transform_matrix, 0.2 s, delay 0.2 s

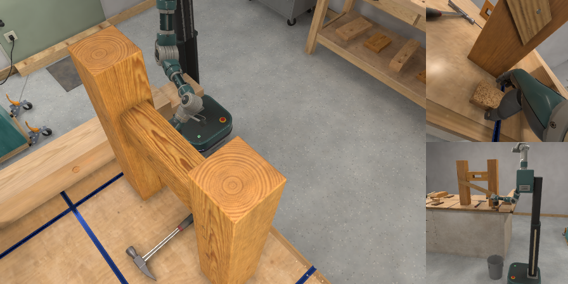R 486 -533 937, 0 -21 -98, 0 -98 21, 80, tips 15 1 125, 21 96 126, 4 96 125, -13 97 122, -27 98 106. Camera 1265 -947 2204, -44 37 -82, 66 75 -1
matrix: 1.000 -0.002 0.000 0.486 -0.002 -0.979 -0.205 -0.533 0.000 0.205 -0.979 0.937; gripper: 0.080; thumb: 0.015 0.001 0.125; index: 0.021 0.096 0.126; middle: 0.004 0.096 0.125; ring: -0.013 0.097 0.122; little: -0.027 0.098 0.106

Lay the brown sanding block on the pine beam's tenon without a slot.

matrix: 1.000 -0.002 0.001 0.485 -0.002 -0.978 -0.207 -0.533 0.002 0.207 -0.978 0.923; gripper: 0.083; thumb: 0.015 -0.003 0.125; middle: 0.004 0.097 0.125; ring: -0.013 0.098 0.122
